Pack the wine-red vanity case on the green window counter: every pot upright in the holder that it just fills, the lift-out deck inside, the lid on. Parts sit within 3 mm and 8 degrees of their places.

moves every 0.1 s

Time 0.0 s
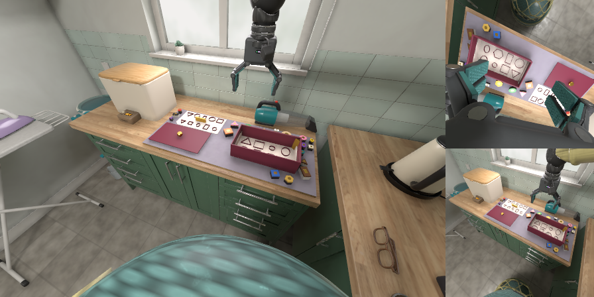C545 R524554375500600500403500523112e592464280 E514545

hold
B500500502
B500500507
B500500515
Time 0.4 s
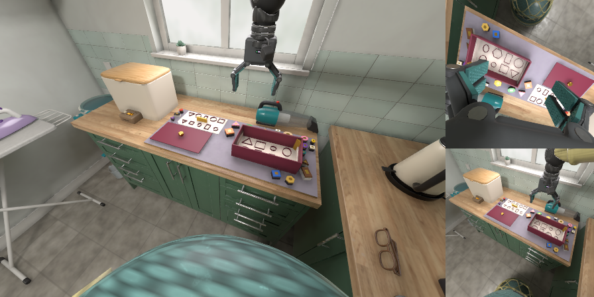C545 R524554375500600500403500523112e592464280 E514545

B500500523
R498500500 B500500530
B500500537
B500500544
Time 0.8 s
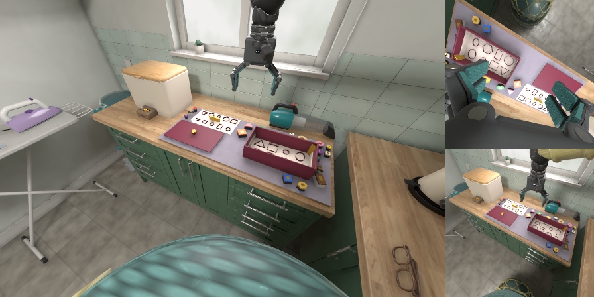C545 R524554375500600500403500523112e593464279 E514545

R499500501 B500500550
B500500556
B500500561
B500500566
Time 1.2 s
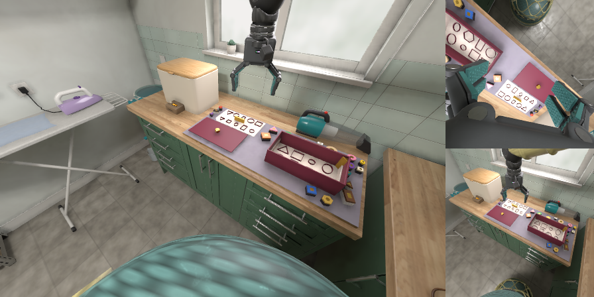C545 R524554375500600500403500523112e593464278 E514545

B500500571
R498500500 B500500575
B500500578
B500500580
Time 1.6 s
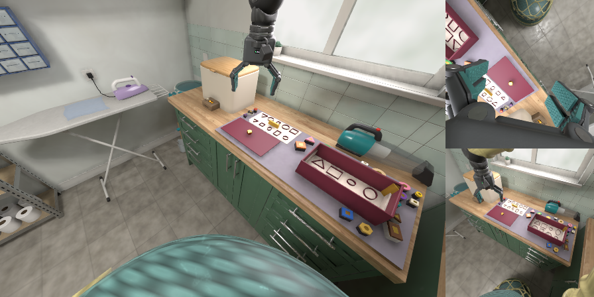C545 R523554375500600500403501523112e593464278 E514545

B500500582
B500500584
B500500584
B500500584
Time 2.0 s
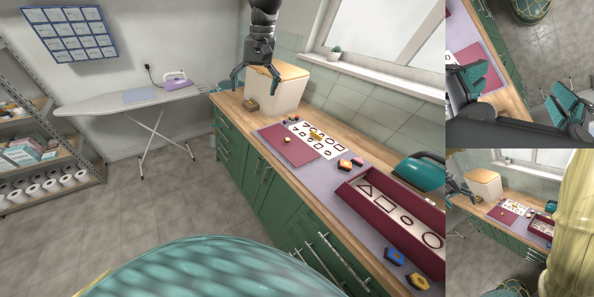C545 R523554375500600500403501523112e593464277 E514545

B500500583
B500500580
B500500579
B500500577
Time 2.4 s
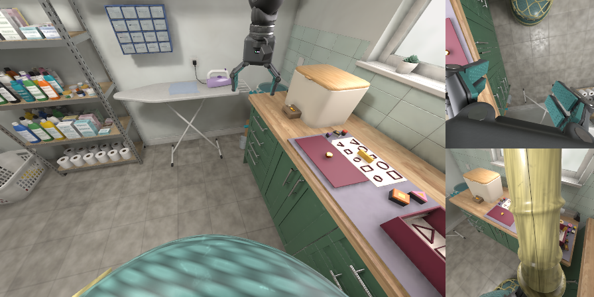C545 R523554375501600500403501523112e593464278 E514545

B500500573
B500500568
B500500564
B500500557
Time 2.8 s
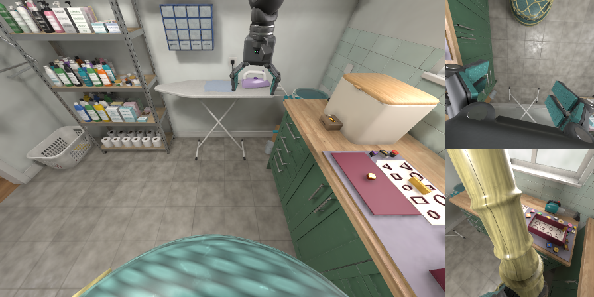C545 R523554375501600500403501523112e593464279 E514545

B500500553
R501499499 B500500547
B500500540
B500500533
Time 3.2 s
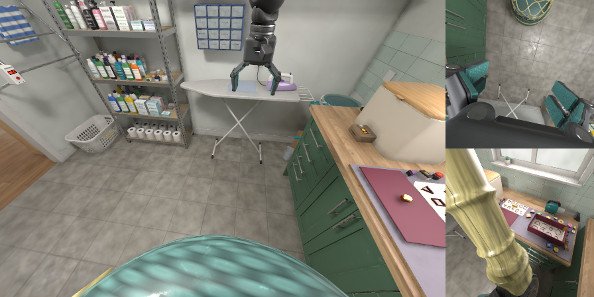C545 R524554375501600500403501523112e593464279 E514545

B500500525
R501500500 B500500518
B500500511
R501500499 B501500504
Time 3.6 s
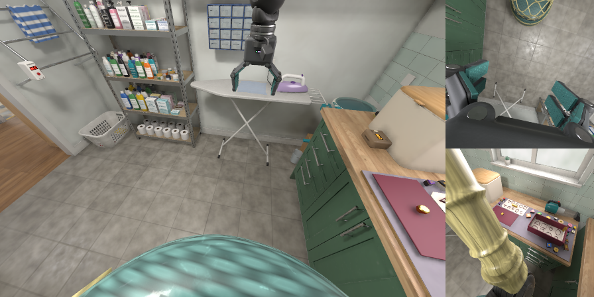C545 R524554375501600500403501523112e592464280 E514545

B508500500
B518500499
B529500500
B539500500
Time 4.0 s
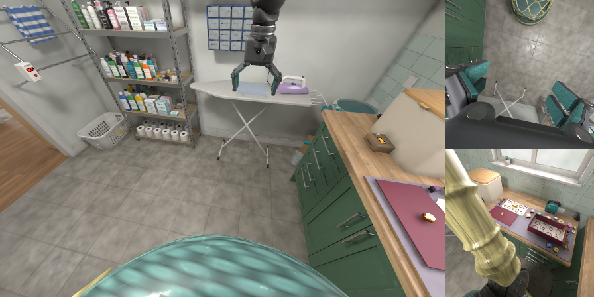C545 R524554375501600500403500523112e592464278 E514545

B548500500
B555500500
B560500500
B563500500
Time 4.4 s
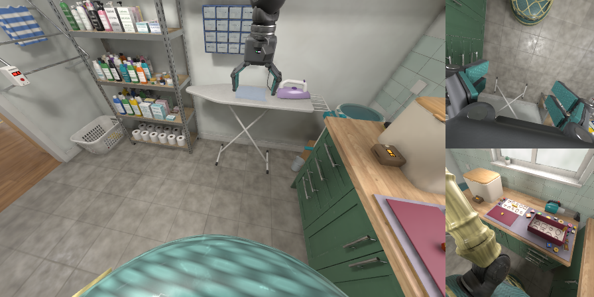C545 R524554375500600500403500523112e591464277 E514545

B564500500
B562500500
B558500500
B552500500
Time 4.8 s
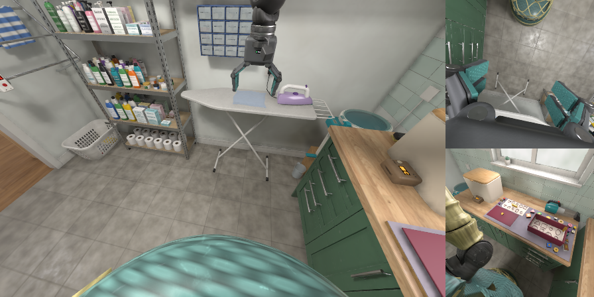C545 R524554375500600500403500523112e592464280 E514545

B544500500
B535500500
B525500500
B513500500
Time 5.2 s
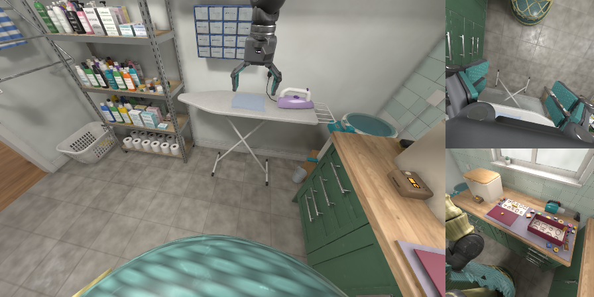C545 R524554374500600500403500523112e592464279 E514545

B504500498
B500500493
B499500485
B499500477
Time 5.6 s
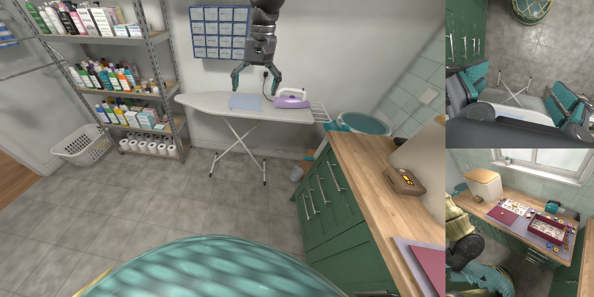C545 R524554375501600500403501523112e592464281 E514545

B499500470
R501499499 B499500463
R501499499 B500500456
B500500449
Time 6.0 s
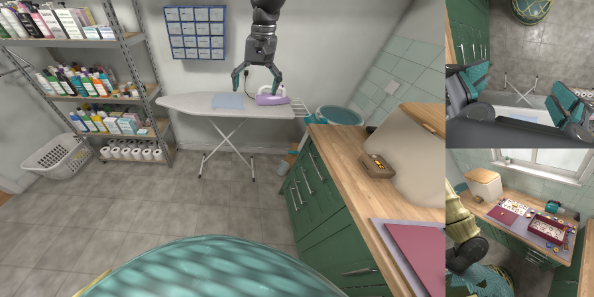C545 R524554375501600500403501523112e591464282 E514545

B500500443
B500500439
R500499499 B500500434
B500500429
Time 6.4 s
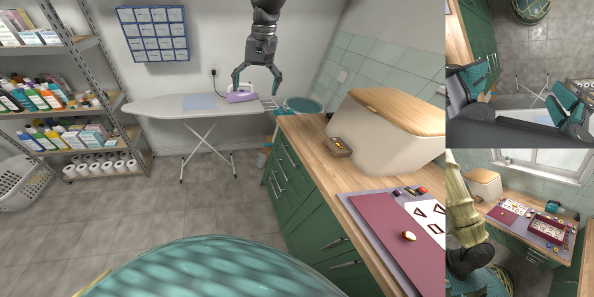C545 R525554375500600500403500523112e591464283 E514545

B500500425
B500500422
R500500499 B500500420
B500500418
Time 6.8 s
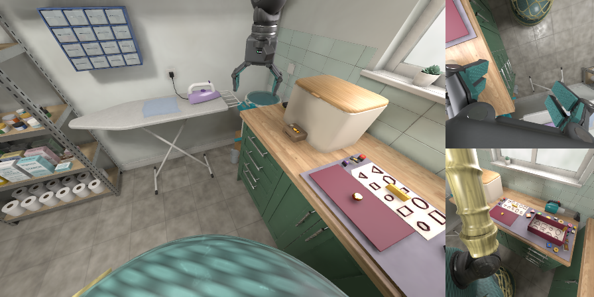C545 R525554375500600500403500523112e592464280 E514545

B500500417
B500500416
B500500415
B500500417
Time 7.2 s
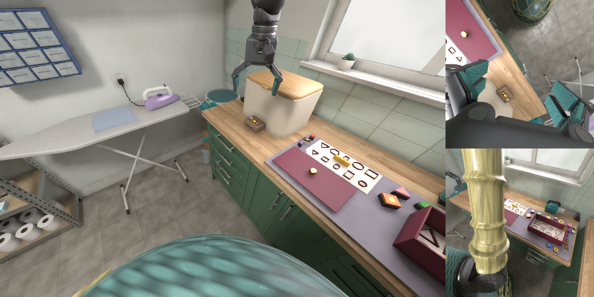C545 R525554375500600500403500523112e592464280 E514545

B500500419
B500500422
B500500424
B500500428
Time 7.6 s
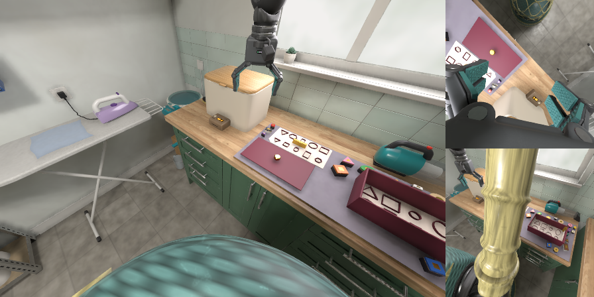C545 R525554375500600500403500523112e591464283 E514545

B500500432
B500500437
B500500443
B500500449
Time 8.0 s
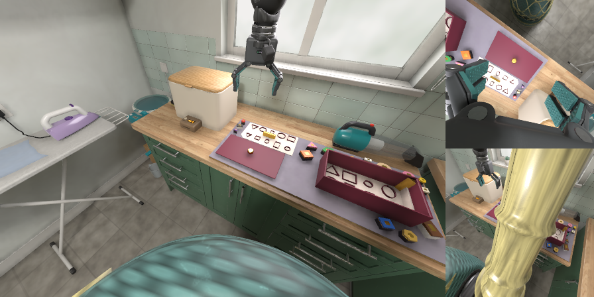C545 R525554375500600500403500523112e591464282 E514545

R498500500 B500500454
B500500462
B500500469
B500500475
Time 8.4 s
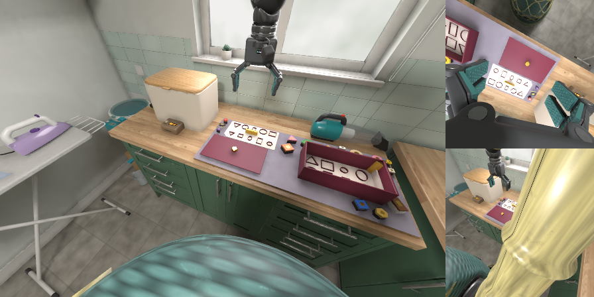C545 R524554374500600500403500523112e592464280 E514545

R499500501 B500500482
R498499501 B500500491
hold
hold
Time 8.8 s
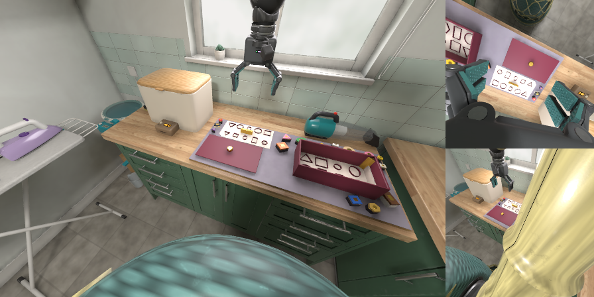C545 R524554375500600500403500523112e592464280 E514545

hold
hold
E499500
E484499
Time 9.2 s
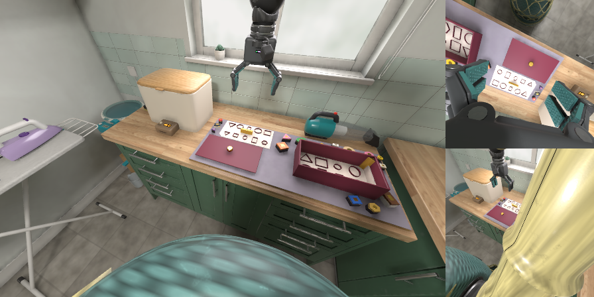C545 R524554375500600500403500523112e592464281 E514545

E455496
E423493
E399491
E394491
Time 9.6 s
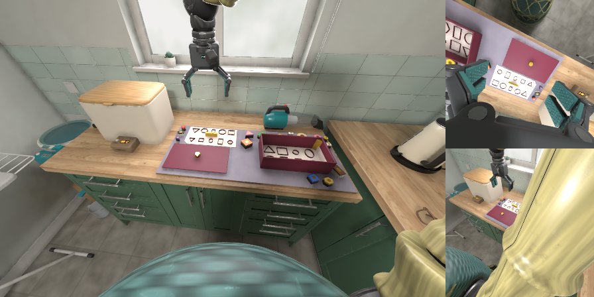C543 R476554375500600500400500491112e571465307 E495543

E408492
E440495
hold
hold
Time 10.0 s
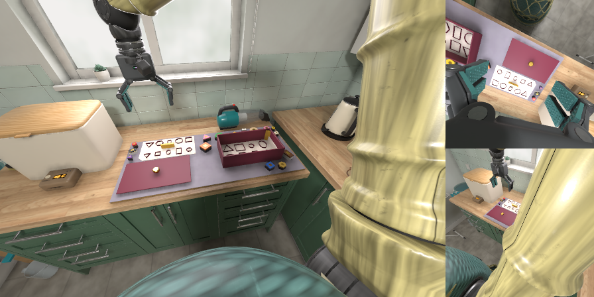C542 R440555364500600500406500465112e549465323 E480542

hold
hold
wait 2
R503505503500499500460
R506510508500498500460
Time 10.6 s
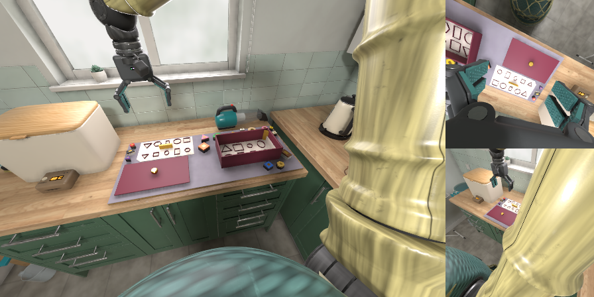C542 R439555363500600500407500464112e548465324 E480542

R511517514500496500460
R515524519500495500460
R520530524500493500475e513515521
R522534527500492500500e516518525
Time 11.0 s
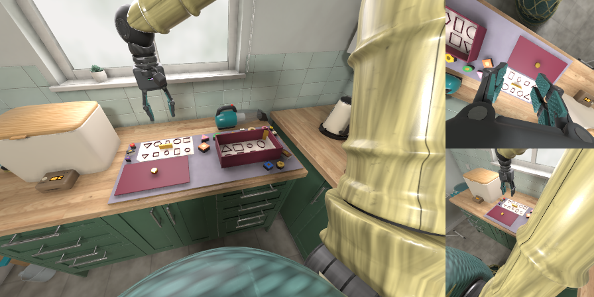C542 R446565372500600500410500457055e552470330 E480542

R524536529500491500500e516520525
R524536529500490500500e515520523
R523536528500490500500e515521522
R523536528501490500500e515522523
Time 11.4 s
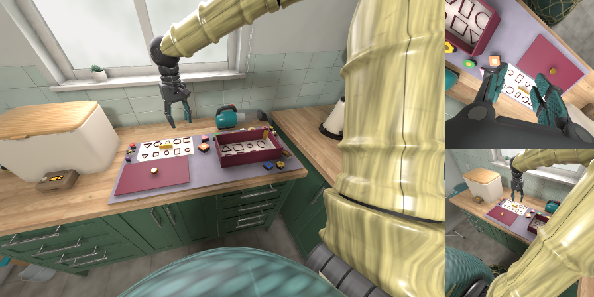C542 R456581384500600499417500444055e559479341 E480542

R523536529501490500500
R524537529500490500500
R523538527500490500500
R521539525501491500500e511524520
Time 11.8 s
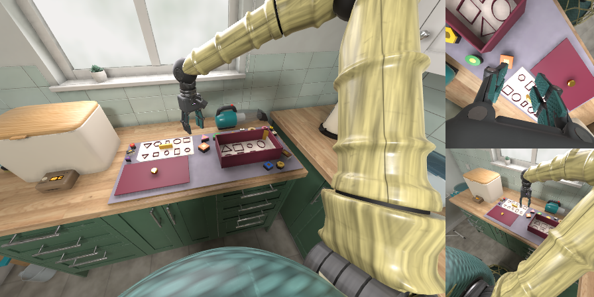C542 R466597397500600499427500432055e565489350 E480542

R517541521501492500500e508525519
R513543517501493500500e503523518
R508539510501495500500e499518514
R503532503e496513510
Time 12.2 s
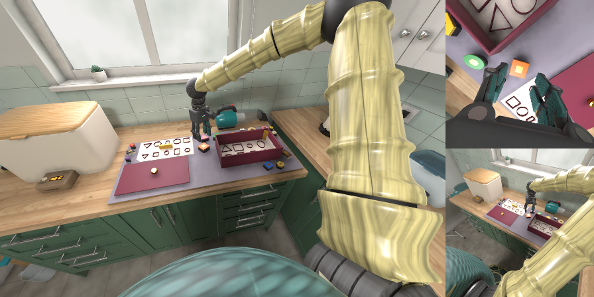C542 R472614404500600500434500425055e567499358 E480542

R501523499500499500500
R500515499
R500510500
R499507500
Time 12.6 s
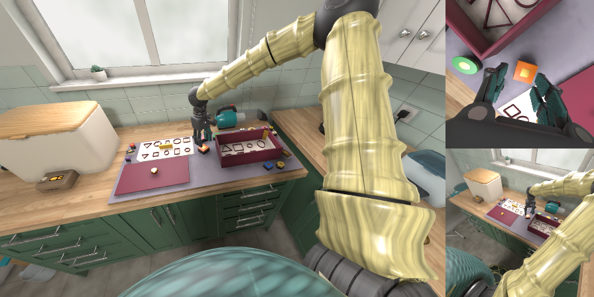C542 R472623405500600500435500424055e565502361 E480542

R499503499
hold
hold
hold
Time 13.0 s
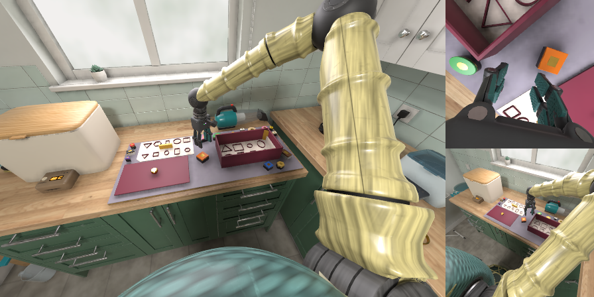C542 R472624405500600500435500424055e564503361 E480542

hold
R499500500
hold
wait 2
R500493499
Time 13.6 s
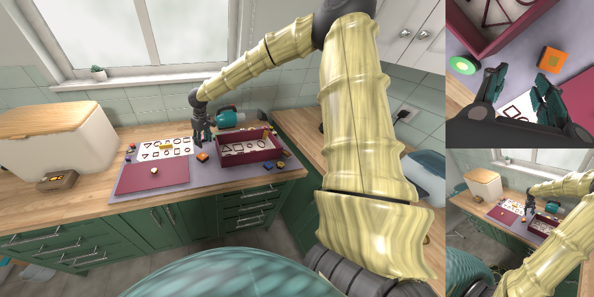C542 R472624405500600500435500424055e564503361 E480542

R500485498
R500478493
R500476487500501500500e508487490
R499480478e508486488
